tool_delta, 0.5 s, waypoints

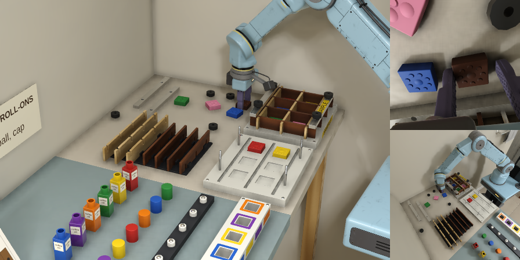R 140 837 1689, 0 100 0, 44 0 90, 45. Camera 855, 0 48 88, 100 -1 0

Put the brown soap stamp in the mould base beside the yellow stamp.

R500500499500500500455
